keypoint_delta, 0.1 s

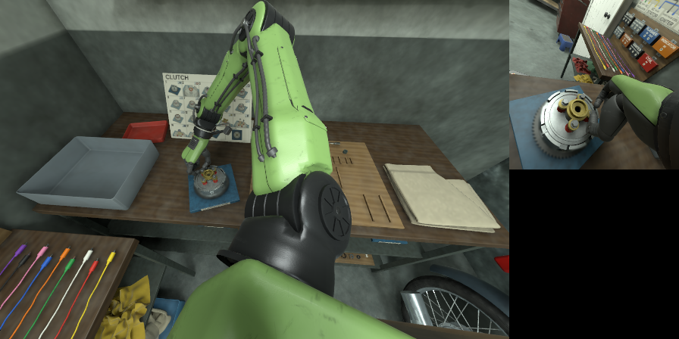R -202 513 394, 0 100 -5, -64 -4 -77, 5, tips 18 32 106, 18 62 108, 7 44 74, -10 40 66. Base. Head -66 52. Camera 610, 0 79 61, 100 0 0

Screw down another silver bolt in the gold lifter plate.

R501500496497500510503501505t500500500i501500500m500500500r500500500
